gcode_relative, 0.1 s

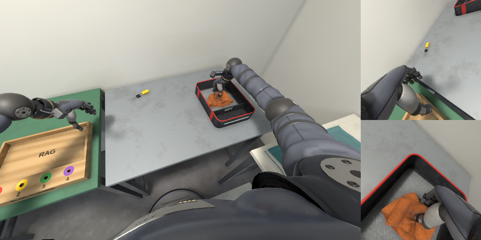R 631 -396 27, -37 -3 -93, 93 7 -37, 14, tips 13 30 125, 21 58 127, 4 58 127, -14 60 123, -30 60 111. L 532 289 151, -2 0 -100, -90 44 2, 70, tips 15 -5 125, 21 -89 125, 4 -89 125, -12 -89 121, -28 -91 109. Head -15 55. Camera 120 -18 607, 55 -15 -82, -26 -97 0

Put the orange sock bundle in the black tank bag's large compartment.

T1 G91 G1 X1.1 Y-0.2 Z0.0 A0.0 B-0.9 C0.1 S45.9
T1 M100 (thumb) 0.3 -2.4 -0.7
T1 M100 (index) 0.2 1.5 -0.7
T1 M100 (middle) -0.3 2.7 -1.0
T1 M100 (ring) 1.1 -1.1 -0.2
T1 M100 (little) 0.6 1.6 -0.2
T2 G91 G1 X0.0 Y0.0 Z0.0 A0.0 B0.0 C0.0 S69.7
